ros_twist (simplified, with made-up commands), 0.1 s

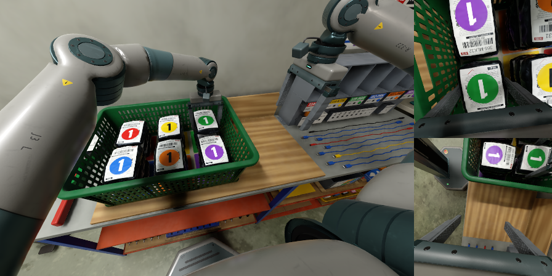R 411 -425 313, 0 0 -100, 99 -12 0, 128. L 633 -187 148, 0 0 -100, 12 99 0, 119. Base. Head -18 46. Camera 133 -29 595, 66 -22 -72, -31 -95 0

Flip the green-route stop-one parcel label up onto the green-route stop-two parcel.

right_twist: {linear: {x: -0.003, y: -0.001, z: 0.001}, angular: {x: 0.00, y: 0.00, z: 0.00}}
right_gripper: {position: 0.128}
left_twist: {linear: {x: 0.000, y: 0.001, z: -0.029}, angular: {x: 0.00, y: 0.00, z: 0.00}}
left_gripper: {position: 0.109}
cmd_vel: {linear: {x: 0.000, y: 0.000}, angular: {z: 0.00}}
head: {pan: 0.00, tilt: 0.00}
